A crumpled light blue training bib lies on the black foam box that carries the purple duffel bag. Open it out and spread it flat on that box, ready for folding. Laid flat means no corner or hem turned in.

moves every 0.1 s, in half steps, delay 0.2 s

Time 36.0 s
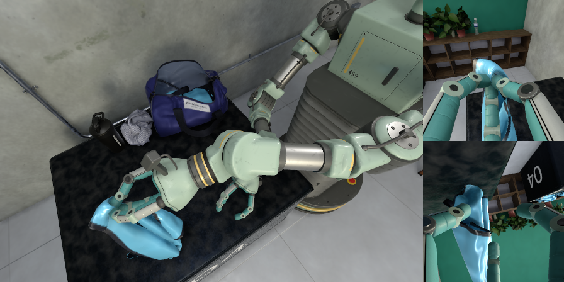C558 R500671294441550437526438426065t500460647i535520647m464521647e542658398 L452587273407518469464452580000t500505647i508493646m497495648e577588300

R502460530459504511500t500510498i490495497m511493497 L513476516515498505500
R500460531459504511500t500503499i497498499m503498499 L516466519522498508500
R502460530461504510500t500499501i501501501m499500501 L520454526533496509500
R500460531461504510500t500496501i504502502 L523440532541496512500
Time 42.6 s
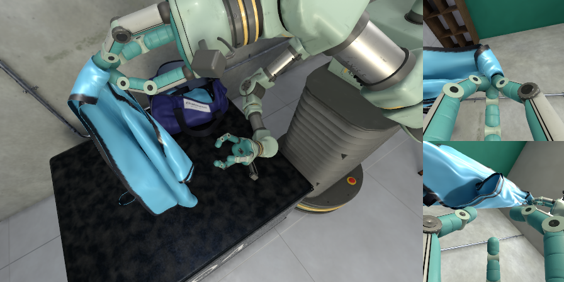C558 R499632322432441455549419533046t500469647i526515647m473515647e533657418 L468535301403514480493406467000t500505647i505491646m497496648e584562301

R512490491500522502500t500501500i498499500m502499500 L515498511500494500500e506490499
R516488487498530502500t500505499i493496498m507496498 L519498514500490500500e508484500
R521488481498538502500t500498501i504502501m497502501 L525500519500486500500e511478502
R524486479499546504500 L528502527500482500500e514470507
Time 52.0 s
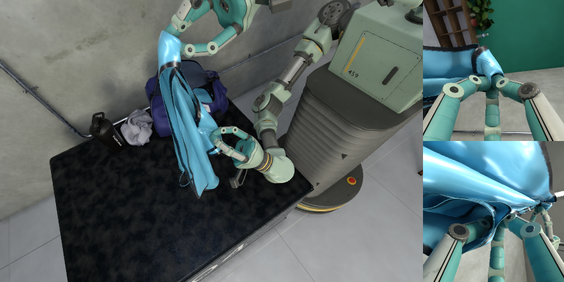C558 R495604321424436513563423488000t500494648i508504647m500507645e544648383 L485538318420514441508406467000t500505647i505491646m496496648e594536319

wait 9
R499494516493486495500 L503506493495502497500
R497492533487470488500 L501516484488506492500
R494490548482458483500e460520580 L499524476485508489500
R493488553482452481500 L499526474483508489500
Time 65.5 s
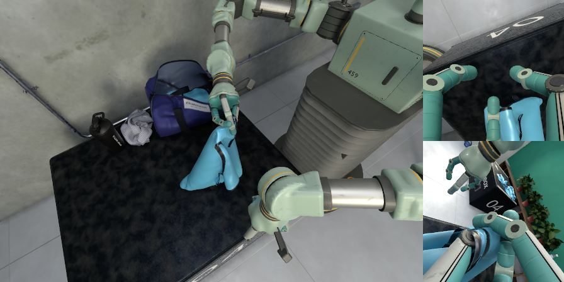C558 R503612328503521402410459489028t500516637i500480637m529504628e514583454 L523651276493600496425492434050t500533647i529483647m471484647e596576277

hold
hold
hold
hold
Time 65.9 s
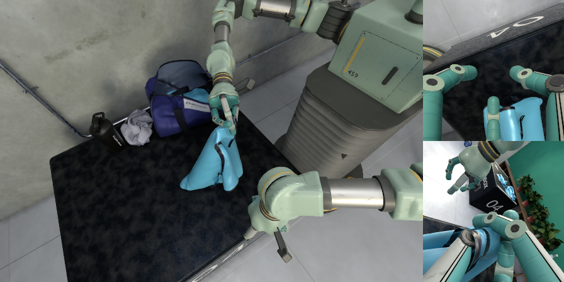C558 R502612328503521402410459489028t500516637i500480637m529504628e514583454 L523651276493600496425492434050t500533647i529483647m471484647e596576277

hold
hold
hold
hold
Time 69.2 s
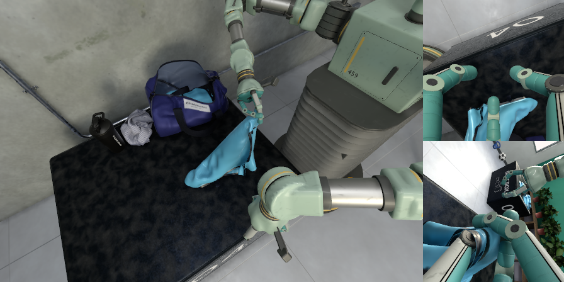C558 R527634352513534407420448470028t500516637i500479637m529504628e520588473 L523651276493600496425492434050t500533647i529483647m471484647e596576277

hold
hold
hold
hold
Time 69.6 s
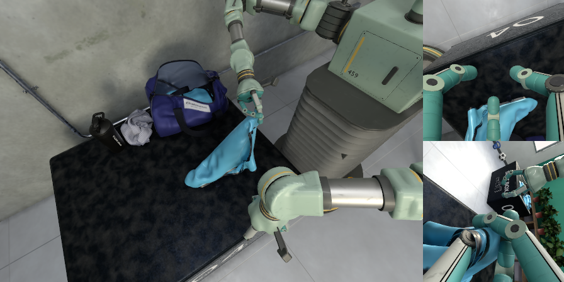C558 R527634352513534407420448470028t500516637i500479637m529504628e520588473 L523651276493600496425492434050t500533647i529483647m471484647e596576277

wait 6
R497510525501498506500
R494524550505494513500
R490534571508492517500
R490536578508490519500
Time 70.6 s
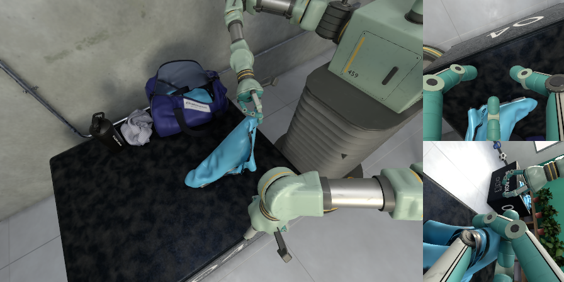C558 R527635354513535407421447469028t500516637i500479636m529504628e521588474 L523651276493600496425492434050t500533647i529483647m471484647e596576277

R488538580508490519500e529492543
R488540578508490519500
R488542578510490518500
R489542576510488518500
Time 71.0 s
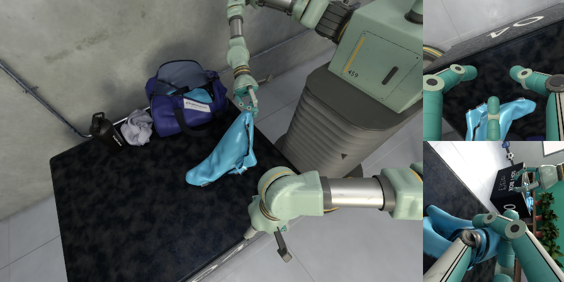C558 R525641367514540409429440463028t500516637i500479636m529504628e526586481 L523651276493600496425492434050t500533647i529483647m471484647e596576277

R493544575510488518500
R496546577510488518500
R495548575510488518500m499480492
R497550574512488518500
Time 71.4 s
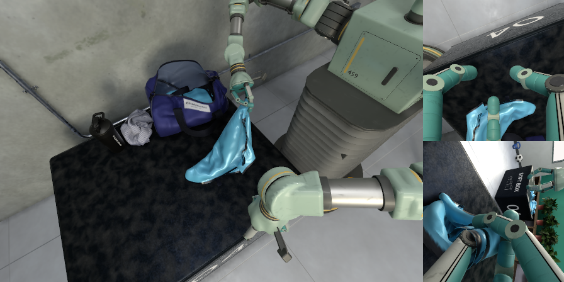C558 R523649379515545412438435456028t500516637i500479636m529504628e531587490 L523651276493600496425492434050t500533647i529483647m471484647e596576277

R499552572512488518500e535540542
R500554569512488518500e535540540
R502554569512486518500e536540533 Le495504503
R502554569512486518500
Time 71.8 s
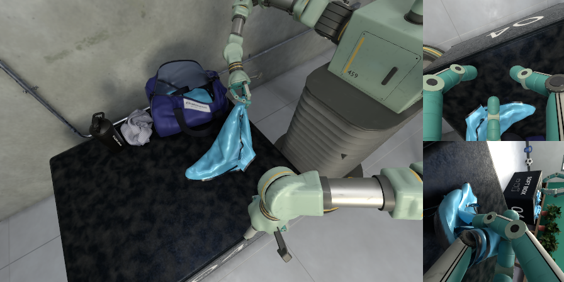C558 R522658392516552416448432448028t500516637i500479636m529504628e538594498 L523651276493600496425492434050t500533647i529483647m471484647e596576277

R504554569512486518500
R502554569510488518500
R504554569510488518500
R503552565510488518500
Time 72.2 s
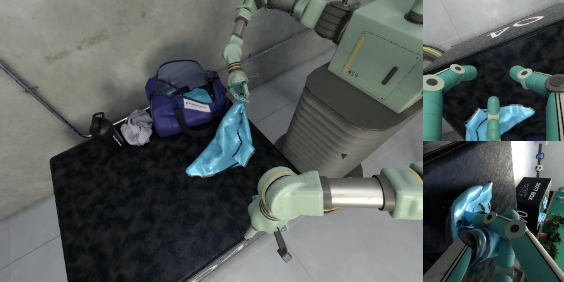C558 R522667403516558421459431441028t500516637i500479636m530504628e544600503 L523651276493600496425492434050t500533647i529483647m471484647e596576277

R504536546509490512500
R503518526
hold
hold
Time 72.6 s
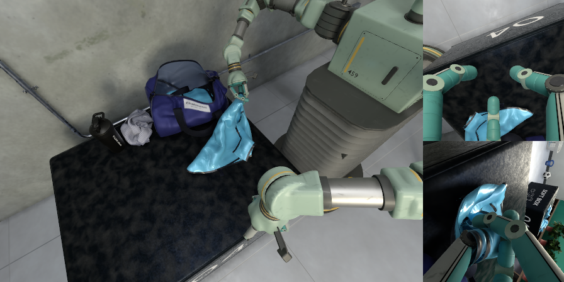C558 R522676413516564424469430435029t500516636i500479636m530504627e548602507 L523651277493600496425492434050t500533647i529483647m471484647e596576277

hold
R502496500
hold
hold
R500496498
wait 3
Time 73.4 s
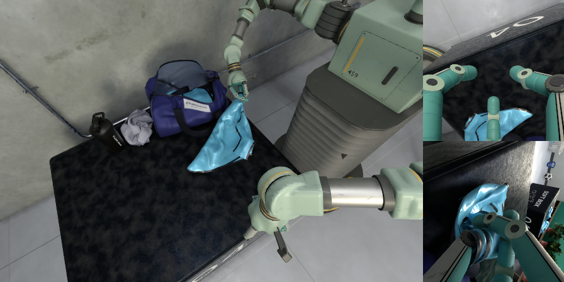C558 R522676414516564425470431434029t500516636i500479636m530504627e549602507 L523651276493600496425492434050t500533647i529483647m471484647e596576277

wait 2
L502512538498498502500
L500528578496494503500
L499540611495494505500
L498542619493492506500
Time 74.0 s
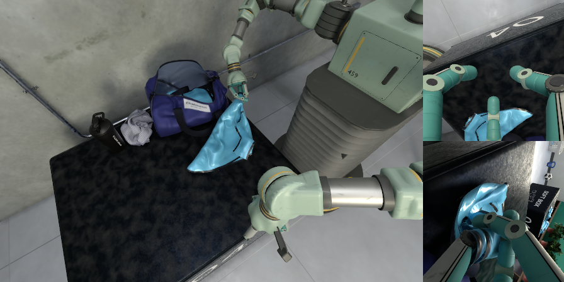C558 R522676413516564425470431434029t500516636i500479636m530504627e548602507 L523652277492600496426491434050t500533647i529483647m471484647e596576277

L499544621493492506500
L499544621493492506500
L499546621493492506500
L499544621493492506500
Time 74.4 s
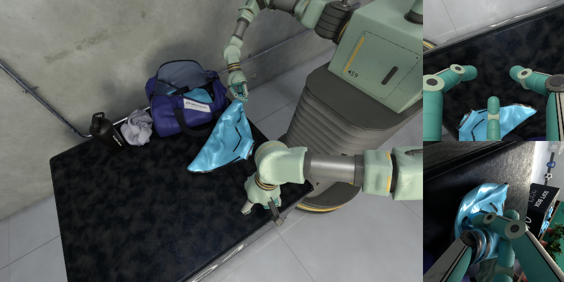C558 R522676414516564425470431434029t500516636i500479636m530504627e548602507 L522659296490599491429487431050t500533647i529483647m471484647e592576282

L499544621495492505500
L499546621495492505500
L501548620
L500550618496496503500
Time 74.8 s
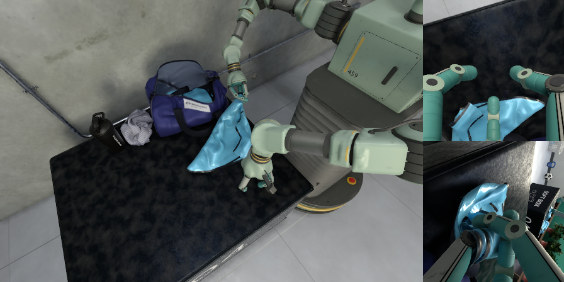C558 R522676414516564425470431434029t500516636i500479636m530504627e548602507 L521667316488598487432482429050t500533647i529483647m471484647e584578291

L502552616
L502554616
L502556616
L503552610
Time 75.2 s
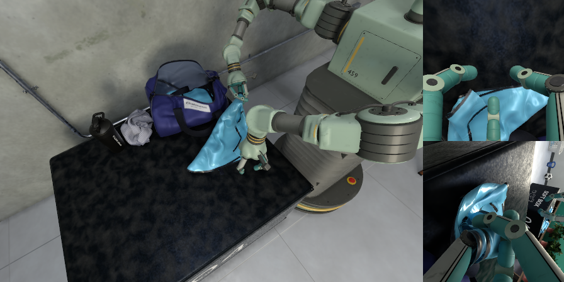C558 R522676414516564425470431434029t500516636i500479636m530504627e548602507 L521675335487598484435479427050t500533647i529483647m471484647e576584304

L504536577
L503518542
hold
hold
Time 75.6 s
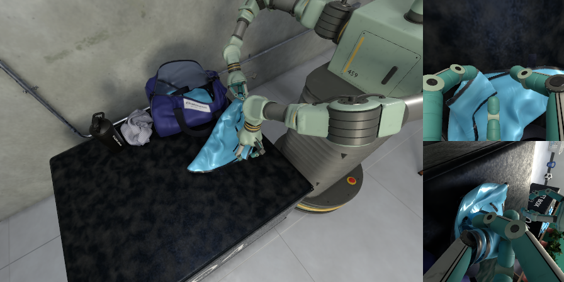C558 R522676414516564425470431434029t500516636i500479636m530504627e548602507 L521684353487598484435479427050t500533647i529483647m471484647e570591317

hold
hold
L496516511500492500500e495530515
L491536524500486500500e492554528
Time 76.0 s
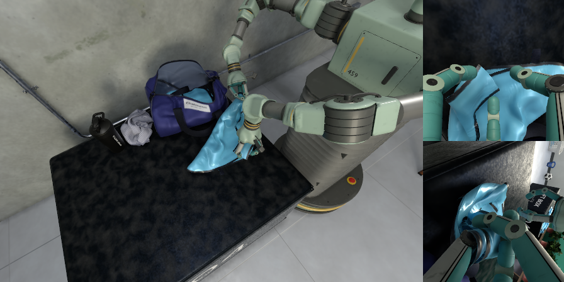C558 R522676413516564425470431434029t500516636i500479636m530504627e548602507 L521685355487598484435479427050t500533647i529483647m471484647e570592319

L487552533500484500500e492578539
L487556533500484502500e494578540
L491554524e497574533
L495550515e501566524
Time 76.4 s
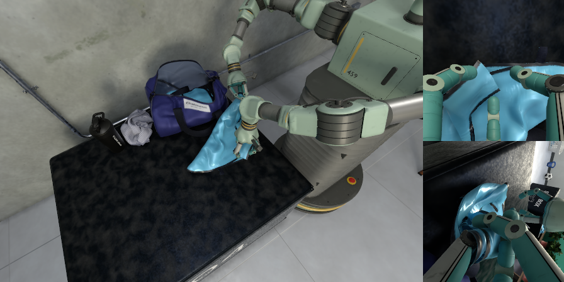C558 R522676414516564425470431434029t500516636i500479636m530504627e549603507 L519691359488598483440480423050t500533647i529483647m471484647e569599322

L498534509
hold
L502502500500500500500
hold
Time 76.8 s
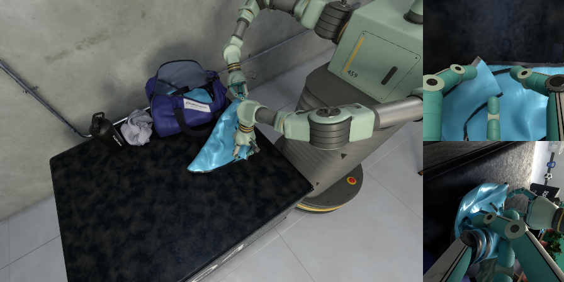C558 R522676413516564425470431434029t500516636i500479636m530504627e548602507 L517699361488598483443479421050t500533647i529483647m471484647e569609326

hold
L502498500
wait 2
L502500500
L502502500
L504506499
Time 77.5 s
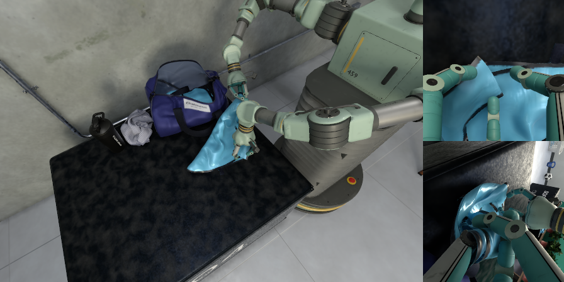C558 R522676414516564425470431434029t500516636i500479636m530504627e548602507 L517699362488598483443479421050t500533647i529483647m471484647e569610326

L504508499
L504508499
L502508500
L502510500
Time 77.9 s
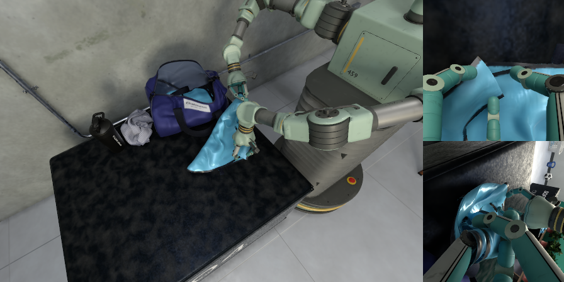C558 R522676414516564425470431434029t500516636i500479636m530504627e548602507 L517701362488598483443479421050t500533647i529483647m471484647e569611327

L502510500
L502508500
hold
L502496500
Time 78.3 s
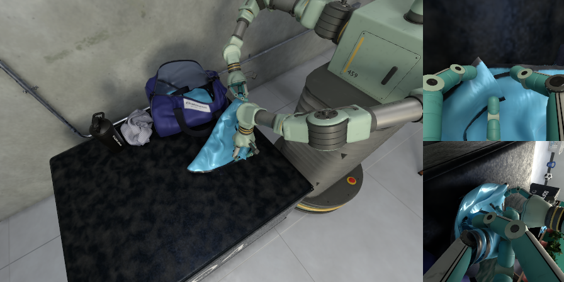C558 R522676414516564425470431434029t500516636i500479636m530504627e548602507 L517703362488598483443479421050t500533647i529483646m472484646e569613327

Lm499499501
hold
hold
Lm498499501
hold
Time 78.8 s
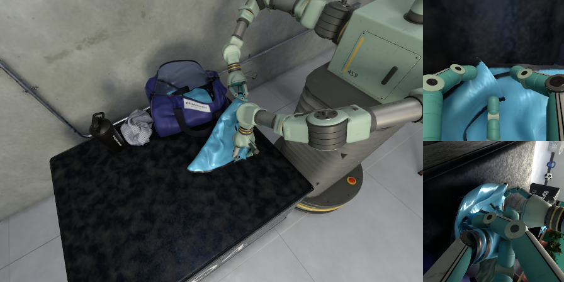C558 R522676414516564425470431434029t500516636i500479636m530504627e548602507 L517703362488598483443480421049t500533647i528484646m472484646e569613327

L504498497t500495500i496502500m504502500
L504502497
L502504498t500495500i496502500m504503500
Lt500495500i496502500m504502500
Lt500495500i496502500m504502500
L504502497t500495500i496502500m504502500
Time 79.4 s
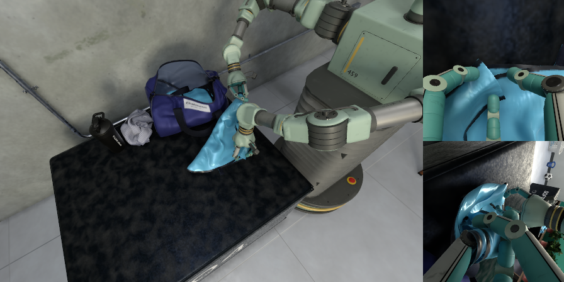C558 R522676414516564425470431434029t500516636i500479636m530504627e548602507 L517703362488598483443480421041t500528647i525485646m475486646e569613327

Lt500495500i496502500
Lt500495500i496502500m503502501
Lt500495500i496502500m503501501
L502502498t500495500i496502500m504501501
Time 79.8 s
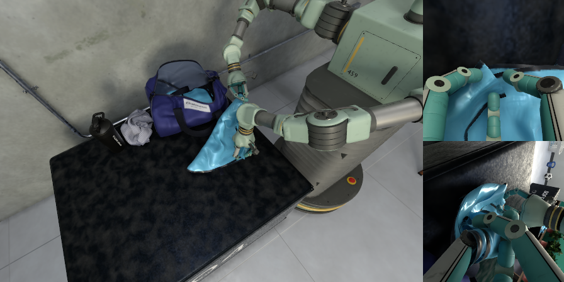C558 R522676414516564425470431434029t500516636i500479636m530504627e548602507 L517703362488598483443480421031t500522647i521488646m479488646e569613327

Lt500495500i496502500m504501500
Lt500495500i496502500m504502500
L504502497t500495500i496503500m504502500
Lt500495500i495503500m504501500
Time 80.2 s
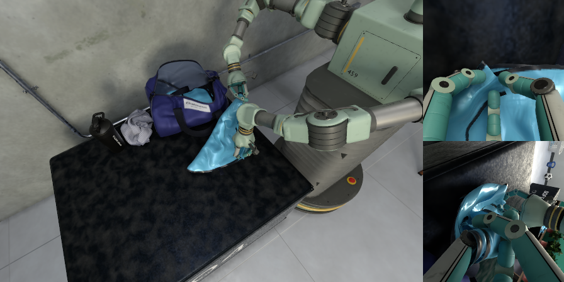C558 R522676414516564425470431434029t500516636i500479636m530504627e548602507 L517703362488598483443480421021t500516647i517490647m482490646e569613327

Lt500495500i495502500m504501500e502514502
L504502497t500495500i495502500m504501501
Lt500495500i494502500
Lt500494499i494503499m505502500
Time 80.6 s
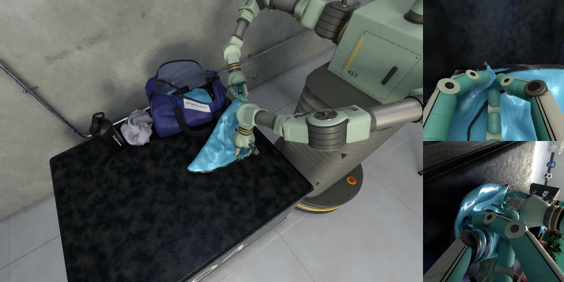C558 R522676414516564425470431434029t500516636i500479636m530504627e548602507 L517703362488598483443480421011t500509647i513493647m485492646e569613327

Lt500494499i498501499m506502500
hold
L502504500t500498499m506502500
Lm506502500
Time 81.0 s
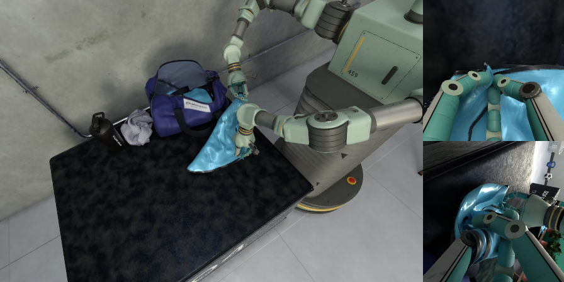C558 R522676414516564425470431434029t500516636i500479636m530504627e548602507 L517703361488598483443480420005t500506648i511493648m489495647e569614327

Lm506503500
Lm506503499
Lt500495498i495502498m505502498
Lt500487493i485508492m514507491
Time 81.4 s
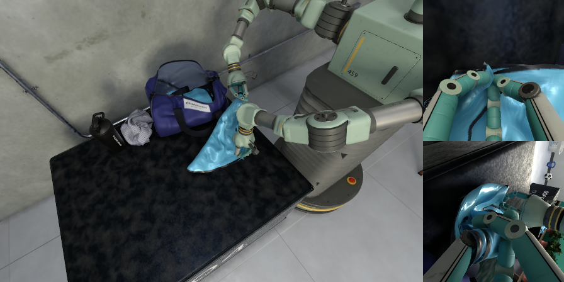C558 R522676414516564425470431434029t500516636i500479636m530504627e548602507 L517703362488598483443479420002t500506648i513493648m493497648e569614327

L505498497t500480488i477512485m522512483e504508497
R499494496500502498500 L507472492498500502500t500478486i473514481m525514479
R499494494498504498500 L508444490497502507500
R496492491497506496500 L511422485496506511500
R496490489495508497500 L515414483495508515500m525515480
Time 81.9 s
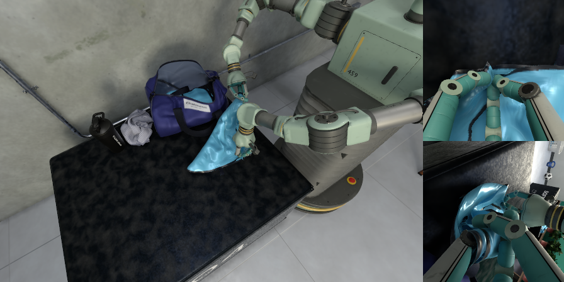C558 R522676413516564425469431435029t500516636i500479636m530504627e548602507 L517701361488598483443479421000t500505647i511494647m495497647e570614326

R493488485495508495500 L520414477495510517500
R492486481495510495500 L525416472496512521500
R490486480494510493500 L528418468496512521500
R491486477494510493500e487502488 L528420468497514523500
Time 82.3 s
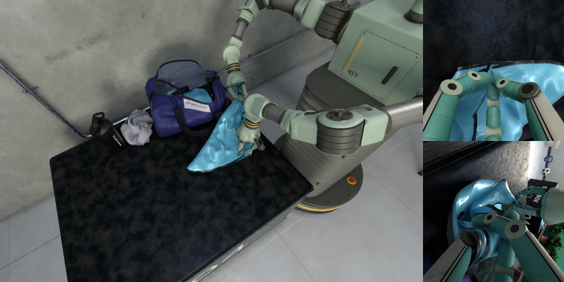C558 R520675411514561422464430438028t500516636i500479636m530504627e547602506 L520686357477595481441471425000t500505647i511494647m495497647e570600316

R489486478494510493500e487502488 L528420468497514523500
R492486481495508495500e490504490 L527424472498514521500
R495488487495506497500e492500491 L520446479499508515500
Re495500495 L512470489
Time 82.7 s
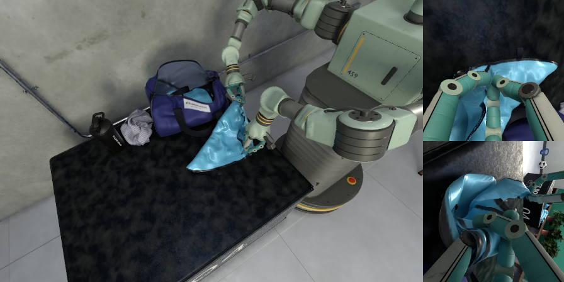C558 R518673408512559420459430442028t500516637i500479636m530504628e545602505 L523675353464592482440463429000t500505647i511494647m494497647e573592308

hold
hold
hold
hold
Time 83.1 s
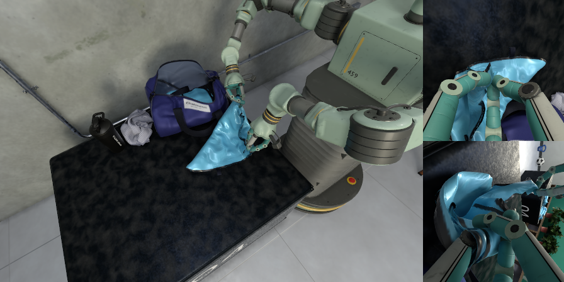C558 R517672406511557419457429444028t500516637i500479636m530504628e545602504 L525670351460590482440460431000t500505647i511494647m494497647e575587304

hold
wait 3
R476480474496504499500e480502484 L485476477495504507500e498502500
R450464447492510500500 L470454455492506512500e513470483
R431452427489514498500 L458434435490506519500
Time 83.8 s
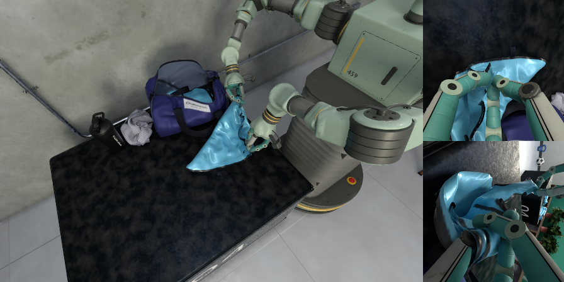C558 R517672406511557419457429444028t500516637i500479636m530504628e545602504 L525670351460590482440460431000t500505647i511494647m494497647e575586304

R425448418487514499500 L454430428490506519500
R424446418487514499500 L452428428488506519500
R424446418487516499500 L452426428488506519500
R424446418487516499500 L453426430488506521500
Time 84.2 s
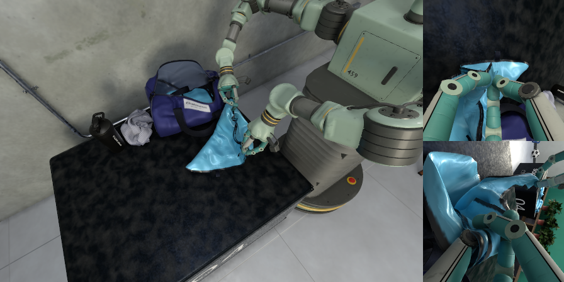C558 R508666397507553415453427451028t500516637i500479636m530504628e538602498 L518662342452585479441452435000t500505647i511494647m494497647e578581300

R424446418485516499500 L453428430488506521500
R424446418485516499500 L452428428488506521500
R424444418485516499500 L452428428488506519500
R424444418487516499500 L452428428488506519500e524476477
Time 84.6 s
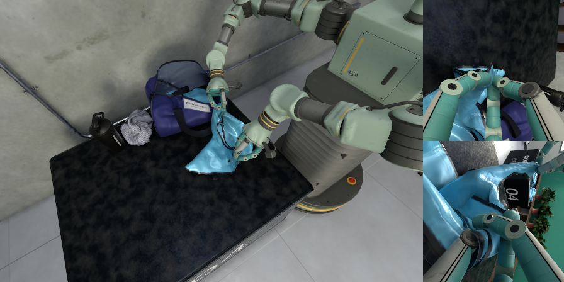C558 R494658383500546411448424460028t500516637i500479636m530504628e530601489 L510650331442578476445441441000t500505647i511494647m494497647e583575294

R424444418487516499500 L452428428488506519500
R424444420486516501500 L450428429488506519500
R422444420486516501500 L451426431488506521500
R422444422486516501500 L449426431486506521500
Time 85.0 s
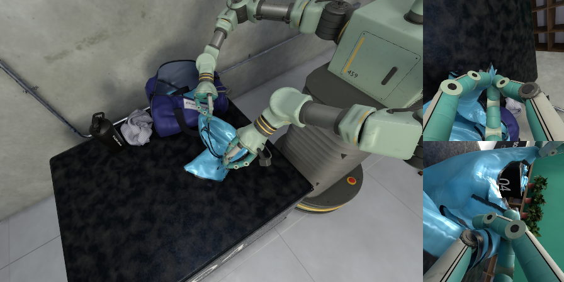C558 R481649369493540409445422470028t500516637i500479636m530504628e523601478 L501638319434570473450432447000t500505647i511494647m494497647e587570290

R423440424486514501500 L447424433486506521500
R423438426486516501500 L445422434486506519500
R421434427486516503500 L444420436486506519500e505496497
R422434429487516505500 L444418436486506519500e500496502
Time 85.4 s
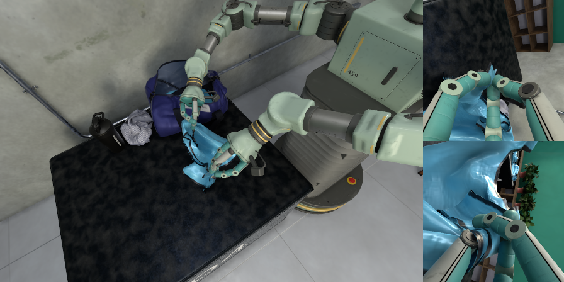C558 R467640356485532407443420481028t500516637i500479636m530504628e517601466 L492627307425560470456423454000t500505647i511494647m494497647e591569286

R422432431487516505500 L442418437486506519500
R422430432487516505500 L440418437486506519500
R423428434487516505500 L438418439484506520500
R423428434485516505500 L438418439484506520500
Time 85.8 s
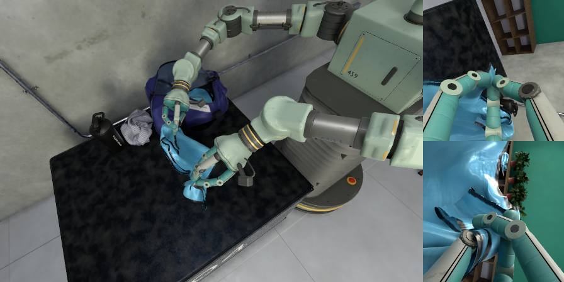C558 R453630344477525406443418492028t500516636i500479636m530504627e513601453 L481613297419549469463415462000t500505647i511494647m494497647e592567286

R423428436485516507500 L439416441484506520500
R426432438487516507500 L441418443486506519500
R428436441489516506500 L444422446486506519500
R450448455491512504500 L461442459491504514500
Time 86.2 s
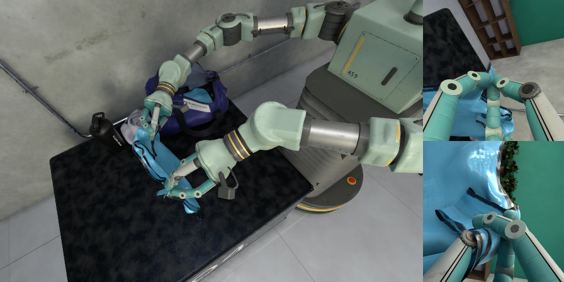C558 R440619334468517407445417504028t500516636i500479636m530504627e511600436 L470600287413537468471409471000t500505647i511494647m494497647e590569287

R474468475 L479466476494502509500
L496482491
hold
hold
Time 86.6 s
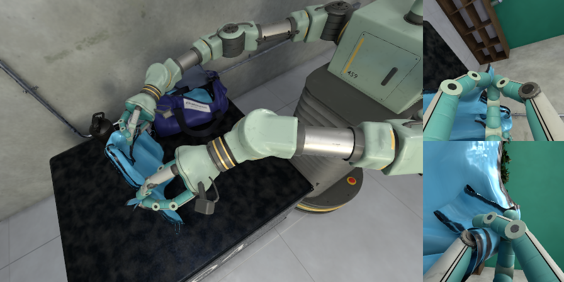C558 R429610325462511408447416512028t500516636i500479636m530504627e512599418 L462590279410528468478405477000t500505647i511494647m494497647e586571291

R506496501500502500500
R506498501
hold
hold
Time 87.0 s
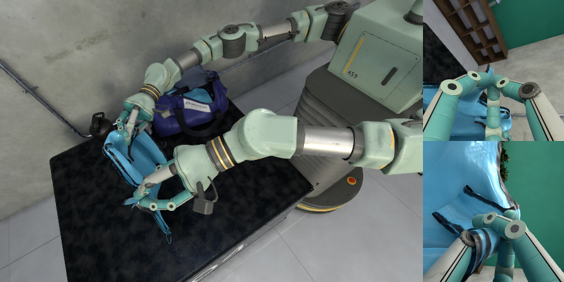C558 R429610325461510408447416513028t500516636i500479636m530504627e512600417 L462589279409527468479405478000t500505647i511494647m494497647e586572291

hold
hold
hold
hold
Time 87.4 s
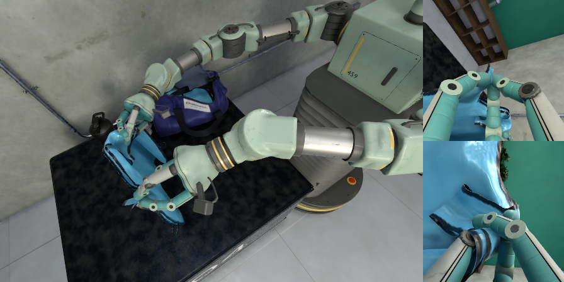C558 R429610325461511409447416513028t500516636i500479636m530504627e512600418 L462589279409527468479405478000t500505647i511494647m494497647e586572291

hold
hold
hold
hold
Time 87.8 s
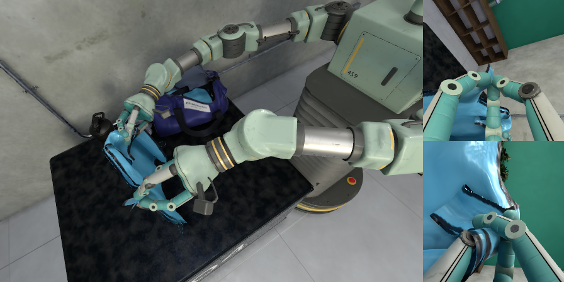C558 R429610325461511409447416513028t500516636i500479636m530504627e512600418 L462589279409527468479405478000t500505647i511494647m494497647e586572291

hold
hold
hold
hold
